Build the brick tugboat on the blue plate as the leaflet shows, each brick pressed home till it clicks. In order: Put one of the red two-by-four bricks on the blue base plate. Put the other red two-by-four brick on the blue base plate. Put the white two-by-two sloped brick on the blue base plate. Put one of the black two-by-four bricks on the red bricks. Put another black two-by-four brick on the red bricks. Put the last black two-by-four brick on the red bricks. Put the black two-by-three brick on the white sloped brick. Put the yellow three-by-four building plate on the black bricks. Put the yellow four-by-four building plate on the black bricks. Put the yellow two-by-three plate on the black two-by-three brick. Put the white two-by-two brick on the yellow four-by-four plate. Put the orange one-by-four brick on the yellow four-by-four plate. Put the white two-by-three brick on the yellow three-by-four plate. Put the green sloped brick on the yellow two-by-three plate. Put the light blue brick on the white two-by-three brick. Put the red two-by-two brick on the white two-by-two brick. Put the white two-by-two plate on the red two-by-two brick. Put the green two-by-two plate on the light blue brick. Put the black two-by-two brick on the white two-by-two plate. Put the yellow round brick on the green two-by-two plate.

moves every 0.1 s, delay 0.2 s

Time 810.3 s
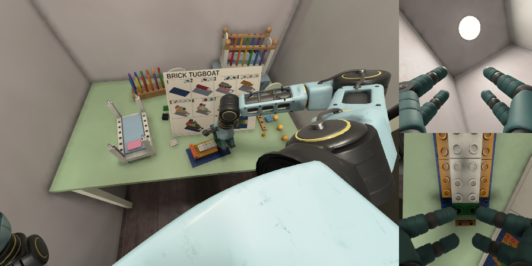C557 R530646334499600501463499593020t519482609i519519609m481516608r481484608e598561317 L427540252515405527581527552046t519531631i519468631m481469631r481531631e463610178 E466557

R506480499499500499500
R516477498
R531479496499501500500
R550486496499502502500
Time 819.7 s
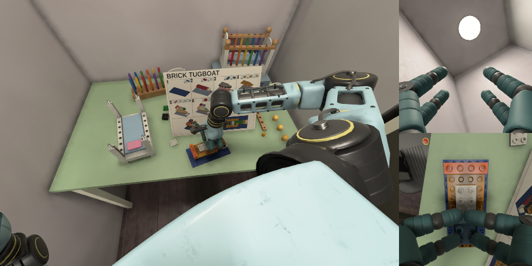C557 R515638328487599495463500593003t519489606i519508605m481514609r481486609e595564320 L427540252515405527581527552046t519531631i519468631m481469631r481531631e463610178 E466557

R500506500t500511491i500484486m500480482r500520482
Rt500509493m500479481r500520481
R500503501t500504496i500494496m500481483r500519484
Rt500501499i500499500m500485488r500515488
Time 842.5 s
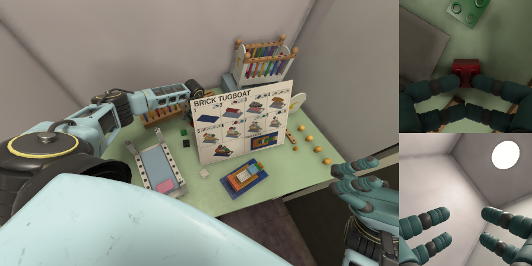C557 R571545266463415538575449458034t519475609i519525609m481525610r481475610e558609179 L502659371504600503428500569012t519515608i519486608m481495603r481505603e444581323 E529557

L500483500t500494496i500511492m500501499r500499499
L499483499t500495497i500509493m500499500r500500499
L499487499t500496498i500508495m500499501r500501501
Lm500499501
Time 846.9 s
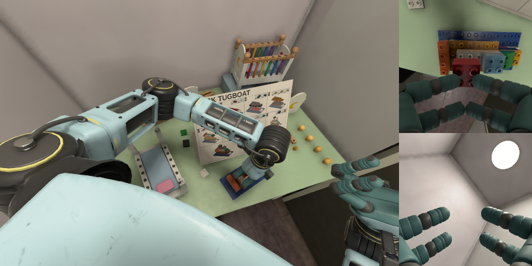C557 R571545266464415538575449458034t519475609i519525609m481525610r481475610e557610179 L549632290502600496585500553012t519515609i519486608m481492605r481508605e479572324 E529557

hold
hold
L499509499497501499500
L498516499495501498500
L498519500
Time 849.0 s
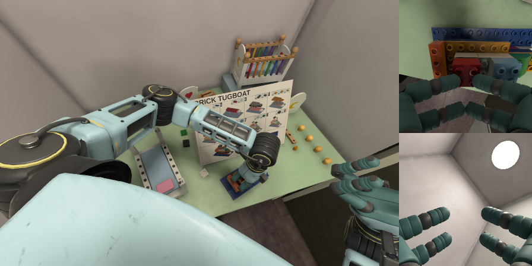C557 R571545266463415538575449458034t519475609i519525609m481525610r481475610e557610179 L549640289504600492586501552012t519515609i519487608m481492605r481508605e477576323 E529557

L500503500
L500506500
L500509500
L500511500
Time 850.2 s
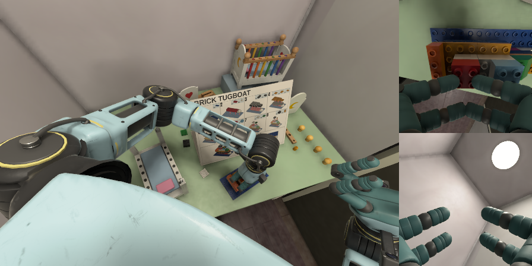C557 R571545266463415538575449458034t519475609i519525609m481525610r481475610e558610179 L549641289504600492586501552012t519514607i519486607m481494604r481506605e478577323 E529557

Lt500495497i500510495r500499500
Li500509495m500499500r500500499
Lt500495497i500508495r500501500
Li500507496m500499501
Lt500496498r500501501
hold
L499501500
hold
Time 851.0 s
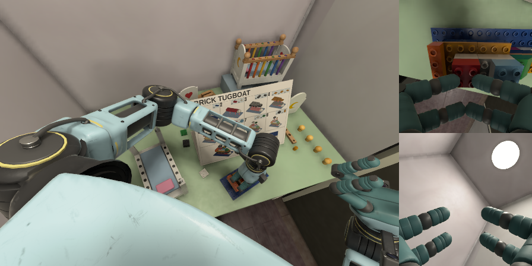C557 R571545266463415538575449458034t519475609i519525609m481525610r481475610e557610179 L549641289504600492586501552012t519514609i519486609m481492605r481508605e477577323 E529557

hold
L499501500t500498499i500503498
L499500500t500499500i500499500
Lt500502500i500498500m500498500r500502500
Lt500504500i500496500m500496500r500504500
hold
Lt500502500i500498500m500494502r500506502
Lm500494502r500506502
Lm500495503r500505503
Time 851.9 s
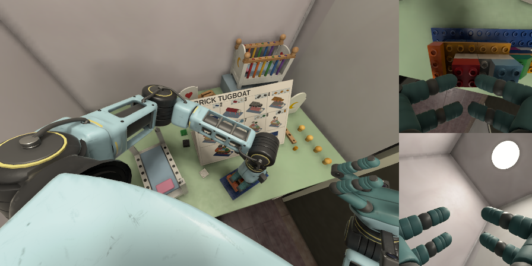C557 R571545266463415538575449458034t519475609i519525609m481525610r481475610e557609179 L549641289504600492586501552019t519518609i519483609m481489606r481511606e477577323 E529557

L499499500m500496502r500504502
L499495500
L498489500501500500500t500499500m500499501r500501501
L496484500504500501500
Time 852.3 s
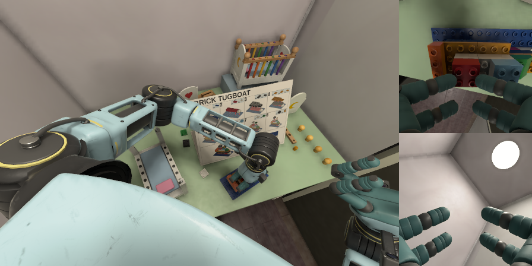C557 R571545266463415538575449458034t519475609i519525609m481525610r481475610e557609179 L549641289504600492586501552019t519518609i519483609m481483608r481517608e477577323 E529557

L489484501505499502500
L477491505504498502500
L461501509503497502500
L444510514502496502500
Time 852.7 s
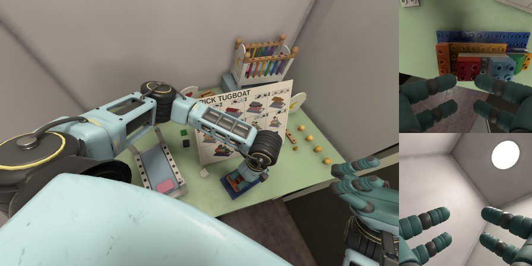C557 R571545266463415538575449458034t519475609i519525609m481525610r481475610e557610179 L547636290503600495585500552019t519517609i519483609m481483609r481517609e477575324 E529557

L435518516502496502500
L433525516502496502500
L441532514502496502500
L451537511
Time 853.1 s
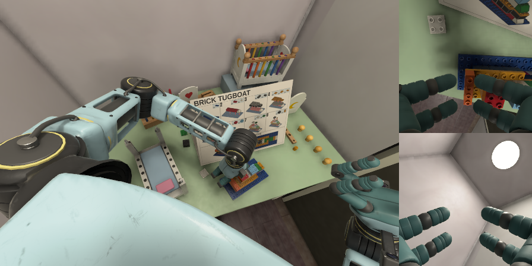C557 R571545266463415538575449458034t519475609i519525609m481525610r481475610e558609179 L530639294502600498583499556019t519517609i519483609m481483609r481517609e464574328 E529557

L466537508501498501500e472504495
L479534504
L490525502
L496515500
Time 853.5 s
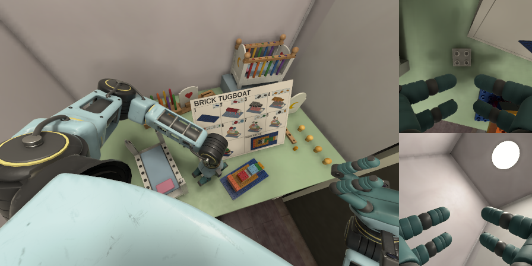C557 R571545266463415538575449458034t519475609i519525609m481525610r481475610e558610179 L515650298501600500581500558018t519517609i519483609m481483609r481517609e447575327 E529557

L499507500
hold
hold
hold
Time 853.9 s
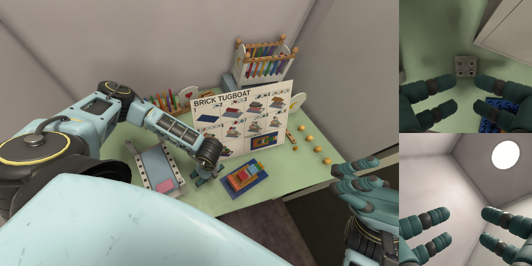C557 R571545266463415538575449458034t519475609i519525609m481525610r481475610e558609179 L513655298500600500581500558018t519517609i519483609m481483609r481517609e446576326 E529557

L500506499500499500500
L500511499
L500516499
L500517500
L500515500
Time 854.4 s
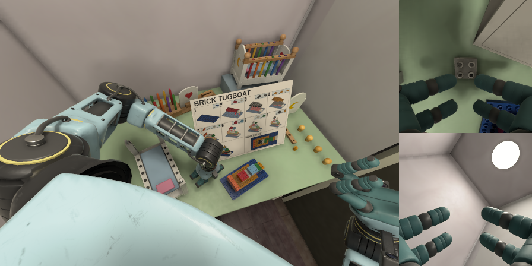C557 R571545266463415538575449458034t519475609i519525609m481525610r481475610e558609179 L513657298500600500581500559018t519517609i519483609m481483609r481517609e446577326 E529557

L500511500
L500508500
L500506499
hold
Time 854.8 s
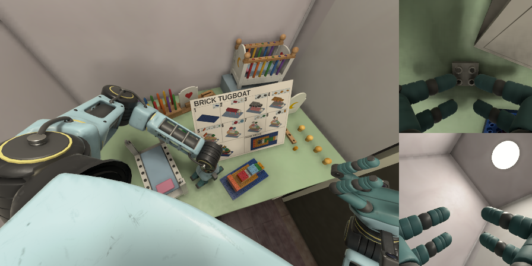C557 R571545266463415538575449458034t519475609i519525609m481525610r481475610e558610179 L513661298500600500581500559018t519517609i519483609m481483609r481517609e447579325 E529557

hold
hold
Lt500496500i500505500m500505500r500495500
Lt500497498i500505497m500505497r500494497
Lt500496500i500504500m500504500r500496500
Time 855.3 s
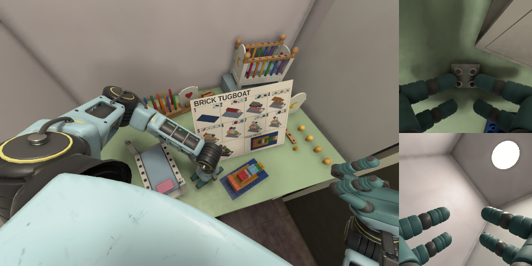C557 R571545266463415538575449458034t519475609i519525609m481525610r481475610e558610179 L513662298500600500581500559018t519517609i519483609m481483609r481517609e447580325 E529557

Lt500496498i500507496m500507496r500493496
Lt500492495i500512492m500511492r500489492
Lt500491493i500514489m500512491r500488491
Lt500492494i500512491m500506496r500494496
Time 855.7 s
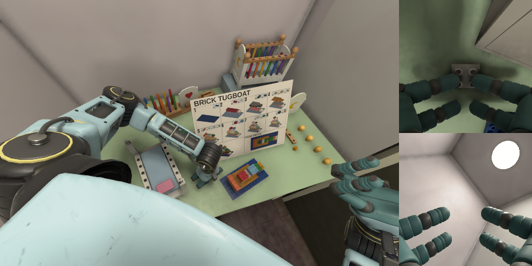C557 R571545266463415538575449458034t519475609i519525609m481525610r481475610e558609179 L513662298500600500581500559012t519514609i519486609m481488608r481512608e447580325 E529557

L499499500t500492496i500512493m500502500r500498500
L499495500t500493496i500510494m500501501r500499501
L500489500t500494497i500509495m500500501r500500501
L500485499t500496497i500507495m500499501r500501501
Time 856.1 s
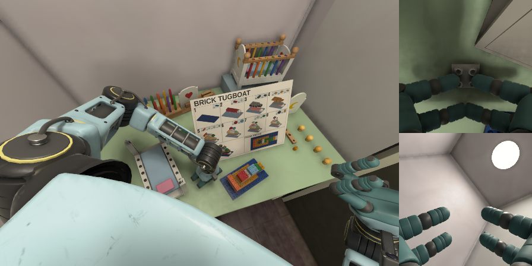C557 R571545266463415538575449458034t519475609i519525609m481525610r481475610e558610179 L513662298500600500581500559012t519514608i519486609m481494604r481506604e447580325 E529557

L500483499t500497498i500506496m500498501r500503501
L499485500t500498499i500505497m500497502r500503502
L500490500i500504498m500497502r500503502
hold
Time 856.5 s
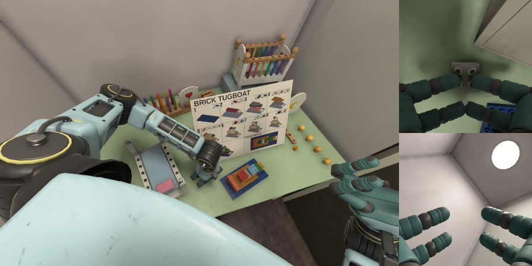C557 R571545266463415538575449458034t519475609i519525609m481525610r481475610e558609179 L513658298500600500581500559012t519514609i519485609m481492606r481507606e446578325 E529557

L500499499
Li500504497
Li500505497
Lm500501500r500499500
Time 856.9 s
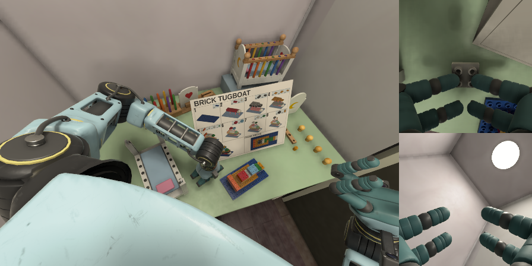C557 R571545266463415538575449458034t519475609i519525609m481525610r481475610e558609179 L513655298500600500581500559012t519514609i519486609m481490607r481510607e446577326 E529557

L501495499r500499499
L503484499
L513471496
L528461493500502500500m500499500
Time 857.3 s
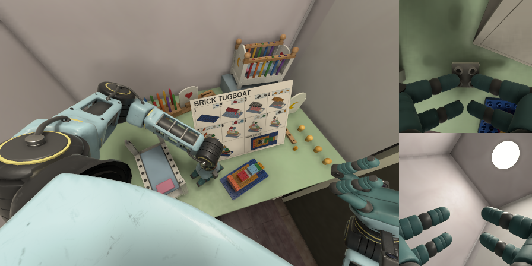C557 R571545266463415538575449458034t519475609i519525609m481525610r481475610e558609179 L513655298500600500581500559012t519514609i519486609m481490607r481510607e446577326 E529557

L544459488500503501500r500501500e546491507
L558462485500504501500i500504497e561492503
L564469483500504500500
L564475483500504500500i500505497
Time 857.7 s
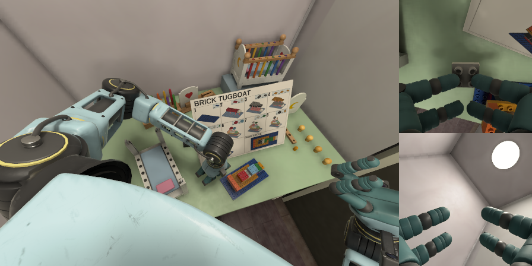C557 R571545266463415538575449458034t519475609i519525609m481525610r481475610e558610179 L521643297500600500581500558012t519514609i519486609m481490607r481509607e453574328 E529557

L555482485500504499500m500501500r500499500
L544491487t500497498i500506496m500501499
L531501491500502499500
L519512495
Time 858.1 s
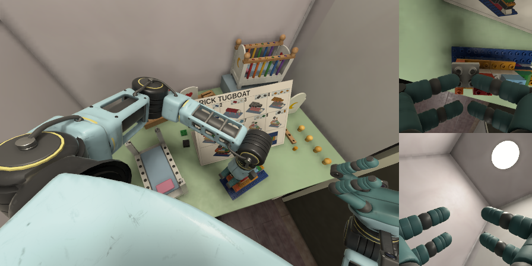C557 R571545266464415538575449458034t519475609i519525609m481525610r481475610e557609179 L543634291499600500584501554012t519514609i519486609m481490607r481510607e477573325 E529557

L509515498
L503512499
hold
hold
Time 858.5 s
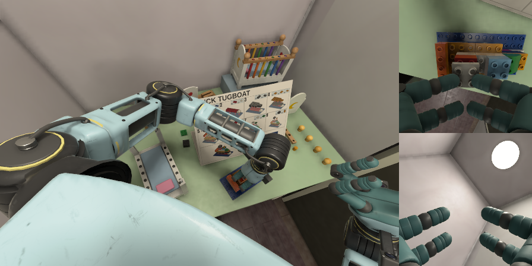C557 R571545266464415538575449458034t519475609i519525609m481525610r481475610e557609179 L549636289499600500585501553012t519514609i519486609m481490607r481509607e481574323 E529557

hold
hold
L498502500500501500500i500505497
L498504500500502499500
L498505500
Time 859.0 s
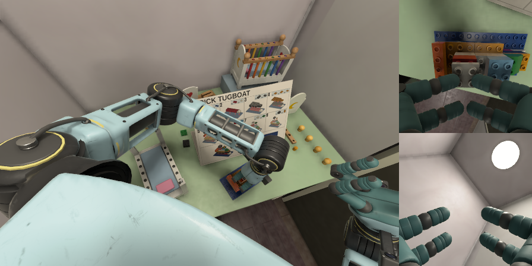C557 R571545266463415538575449458034t519475609i519525609m481525610r481475610e557609179 L549637289500600500585500553012t519514609i519486609m481490607r481509607e481574322 E529557

hold
L499504499
L499504499
L499503500
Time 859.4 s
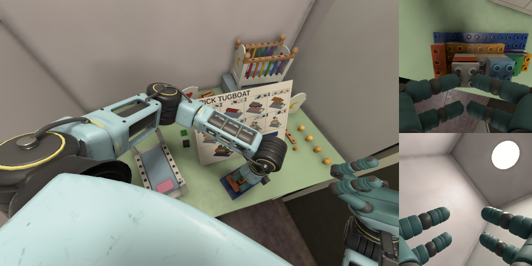C557 R571545266463415538575449458034t519475609i519525609m481525610r481475610e557609179 L549639289501600500586500551012t519514609i519486609m481490607r481509607e481575323 E529557

L499502501
hold
L500502501
L501502499
L501502498
hold
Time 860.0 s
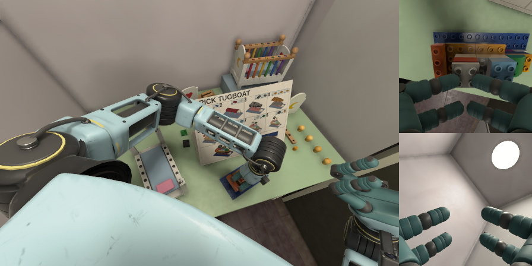C557 R571545266463415538575449458034t519475609i519525609m481525610r481475610e557609179 L549639290501600500586500551012t519514609i519486609m481490607r481509607e481575323 E529557

L499502497
L498502498
L497502499
Li500506497
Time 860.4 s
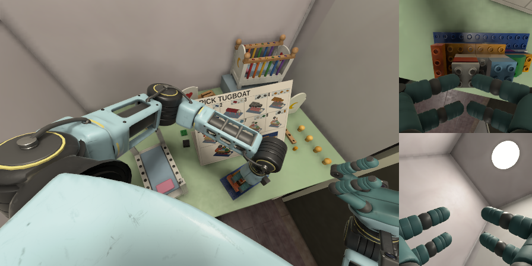C557 R571545266463415538575449458034t519475609i519525609m481525610r481475610e557609179 L549639289501600500586500551012t519514609i519486609m481490607r481509607e481575322 E529557

L498503501m500501500
Li500506496r500499499
L500503501t500496498
L500506500
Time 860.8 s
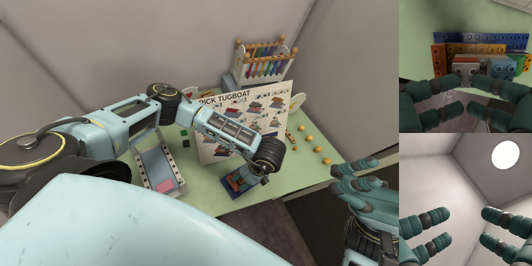C557 R571545266463415538575449458034t519475609i519525609m481525610r481475610e557609179 L549639289501600500586499551012t519514609i519486609m481491606r481509607e481575323 E529557

L500509500
L500511500
L500511500
L500509500m500501499
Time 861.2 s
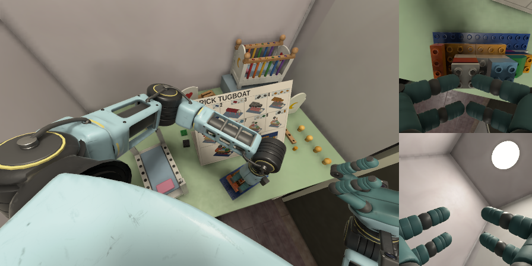C557 R571545266463415538575449458034t519475609i519525609m481525610r481475610e558610179 L549640289501600500586499551012t519514608i519486608m481491606r481508606e481575322 E529557

Li500508497r500499500
L499504500t500495498i500509496m500503498r500497498
L499501500t500494498i500510496
L500500500
L500500500
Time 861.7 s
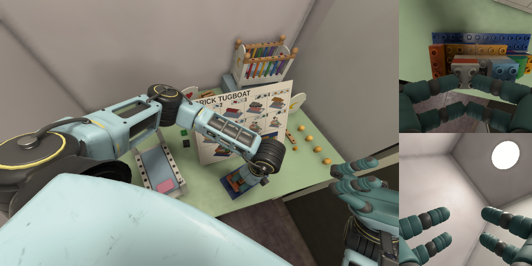C557 R571545266463415538575449458034t519475609i519525609m481525610r481475610e557609179 L549641289500600501586499551012t519514608i519485607m481493605r481507605e481576322 E529557

L500500500t500495497i500508496m500501500r500499500
Lt500496497i500507496m500499501r500501501
Lt500497498i500506497m500497502r500502502
Li500504498m500497502r500503502
Lt500498499m500497502r500503502
Lr500503501
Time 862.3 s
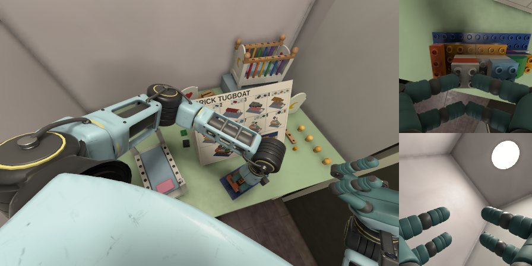C557 R571545266463415538575449458034t519475609i519525609m481525610r481475610e557609179 L549640289501600500586500551012t519514609i519485609m481492606r481508606e481575322 E529557

Lt500499499i500502499m500499500r500501500
Lt500500499i500500499m500501499r500498499
Lt500502500i500498500m500499499r500500499
Lt500505500i500495500m500497499r500503499
Lt500504500i500496500m500494500r500506500
Lt500502500i500498500m500494501r500506501
Lm500495502r500505502
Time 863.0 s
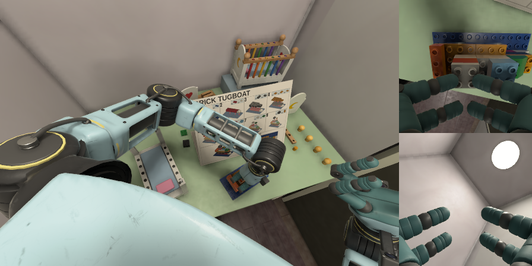C557 R571545266463415538575449458034t519475609i519525609m481525610r481475610e557609179 L549640289501600500586500551016t519516609i519484609m481489607r481510607e481575322 E529557

hold
L499498499
L499495499
L497486500i500501500
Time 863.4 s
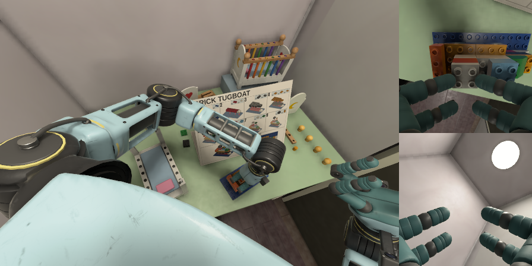C557 R571545266463415538575449458034t519475609i519525609m481525610r481475610e557609179 L549640289501600500586500551020t519518609i519482609m481483608r481516608e481575322 E529557

L494476500500499501500
L485466502500495501500
L471459504500490501500
L454457509500484500500
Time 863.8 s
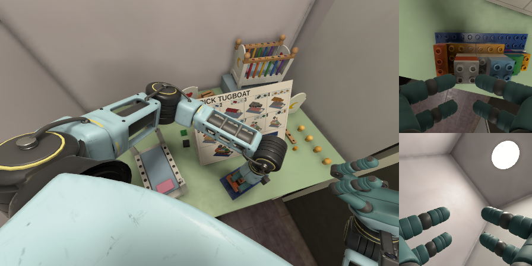C557 R571545266463415538575449458034t519475609i519525609m481525610r481475610e557609179 L548636289501600500586500551020t519518609i519482609m481483609r481517608e480574323 E529557

L438460514500479500500
L429464521500475500500
L425467527500472501500
L427469533500470501500
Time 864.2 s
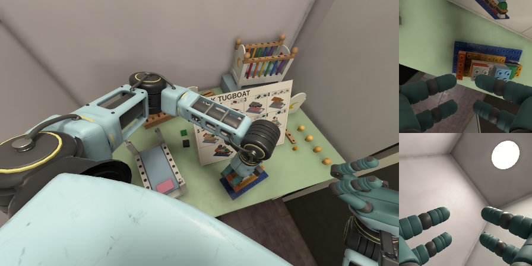C557 R571545266463415538575449458034t519475609i519525609m481525610r481475610e557609179 L536623292501600500577499564019t519518609i519482609m481483609r481517608e469569329 E529557

L430469539500469502500
L434469545500469502500
L438469552500469502500
L444471558500469501500
